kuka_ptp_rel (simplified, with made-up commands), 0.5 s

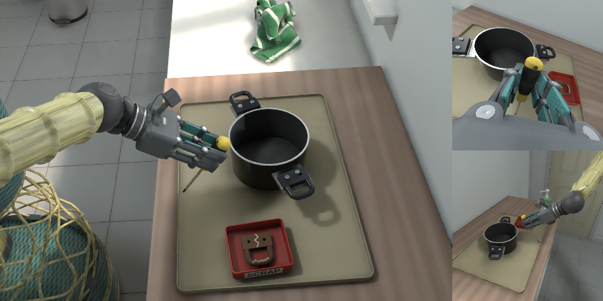R joints 136 37 53 133 51 57 -79, 690 -51 130, 79 16 -59, 20 -98 0, 28. Torso joints 434. Camera 845 -688 836, -13 67 -73, 99 14 -5

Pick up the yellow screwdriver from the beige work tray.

PTP_REL {A1 3.06, A2 -0.08, A3 -0.56, A4 -0.02, A5 10.39, A6 -2.01, A7 -5.77}
GRIP(22.8)
